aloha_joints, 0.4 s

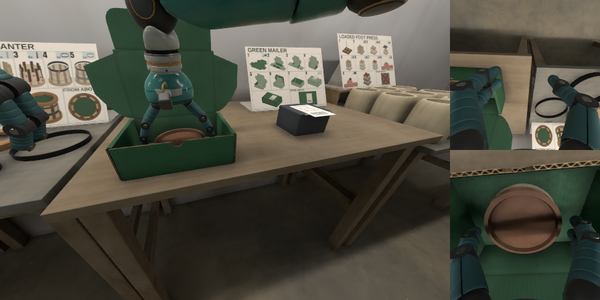R joints 97 31 -74 81 74 -83 -18, 542 -1 830, 14 -1 -99, 2 100 -1, 126, tips 0 -80 142, 12 78 144, -12 78 144. L joints 89 76 -63 132 86 -87 -13, 401 202 922, 14 0 -99, 0 100 0, 75, tips 0 47 146, 12 -46 147, -12 -46 147. Torso joints 434. Base. Head -15 31. Camera 190 -23 993, 83 -22 -52, -26 -97 0
[1.557, 1.334, -1.091, 2.308, 1.501, -1.514, -0.226, 0.60, 0.000, 0.047, 0.146, 0.012, -0.046, 0.147, -0.012, -0.046, 0.147, 1.687, 0.537, -1.293, 1.420, 1.291, -1.457, -0.306, 1.00, 0.000, -0.080, 0.142, 0.012, 0.078, 0.144, -0.012, 0.078, 0.144, 0.434, 0.000, 0.000, 0.000, -0.263, 0.542]

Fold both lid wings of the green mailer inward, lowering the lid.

[1.558, 1.335, -1.090, 2.310, 1.502, -1.514, -0.225, 0.60, 0.000, 0.047, 0.146, 0.012, -0.046, 0.147, -0.012, -0.046, 0.147, 1.717, 0.555, -1.300, 1.445, 1.321, -1.465, -0.292, 1.00, 0.000, -0.081, 0.142, 0.012, 0.081, 0.143, -0.012, 0.081, 0.143, 0.434, 0.000, 0.000, 0.000, -0.261, 0.542]
